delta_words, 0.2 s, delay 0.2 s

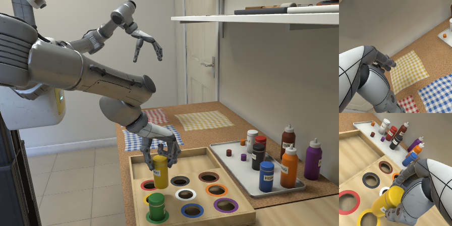R -43 411 769, 1 100 0, 93 -1 38, 36, tips 14 23 134, 25 76 136, 6 74 135, -11 46 60. L -114 195 1425, 0 100 0, -97 0 -26, 104, tips 9 10 133, 25 -112 135, 7 -113 135, -11 -113 131. Base. Camera 568, -1 32 95, 100 4 0

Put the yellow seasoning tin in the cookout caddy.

R left 26 down 23 near 13 ccw 1 tipleft 1 close 15t499523494i499488497m500489496r500500500 L right 0 B500500500
